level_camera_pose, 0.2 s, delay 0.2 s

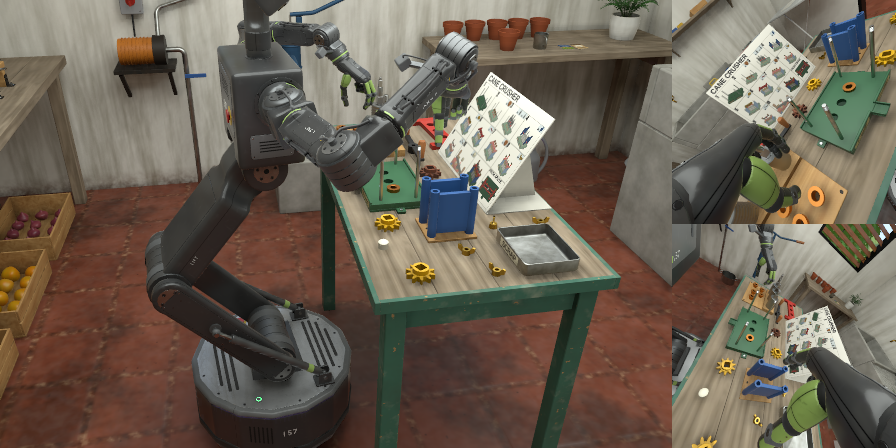R 227 498 1256, -2 100 -1, 18 1 98, 96, tips 15 -12 123, 24 105 124, 6 106 125, -10 41 66, -22 39 60. L 62 633 1828, -1 100 -1, -95 0 32, 48, tips 15 -15 125, 24 -78 125, 7 -78 125, -10 -40 66, -21 -40 59. Base. Camera 1615, 0 50 86, 100 0 0
R557625564498600499518501598096t500500500i500500500m500500500r500500500l500500500 L516658707499600499405500532048t500500500i500500500m500500500r500500500l500500500 B500500500

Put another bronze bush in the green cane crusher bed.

Ri499500500l501500500 L513678714500600499406500535048t500501499l500501500
